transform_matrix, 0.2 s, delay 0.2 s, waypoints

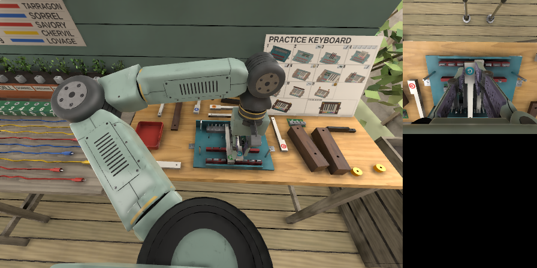R 504 -106 75, -9 0 -100, -1 100 0, 22. Base. Camera 231 3 496, 62 2 -78, 4 -100 0
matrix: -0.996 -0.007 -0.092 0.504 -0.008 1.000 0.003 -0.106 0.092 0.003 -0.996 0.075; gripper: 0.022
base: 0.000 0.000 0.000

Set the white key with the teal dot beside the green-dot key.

matrix: -0.996 -0.016 -0.088 0.504 -0.016 1.000 0.000 -0.107 0.088 0.001 -0.996 0.064; gripper: 0.000
base: 0.000 0.001 0.000
